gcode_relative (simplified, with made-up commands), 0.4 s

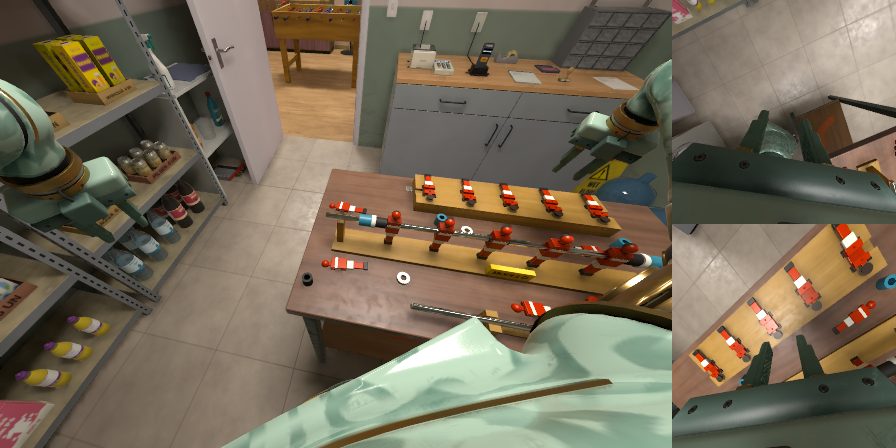R 313 -711 191, 17 -12 -98, -86 -51 -9, 34. L 500 218 213, 19 6 -98, 32 -95 0, 42. Base. Head -23 50. Camera 126 -30 520, 59 -25 -77, -39 -92 0

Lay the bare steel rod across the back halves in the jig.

T1 G91 G1 X-92.1 Y26.4 Z0.8 A2.3 B-1.2 C-13.4 S34.3
T2 G91 G1 X0.0 Y0.0 Z0.0 A0.0 B0.0 C0.0 S42.8
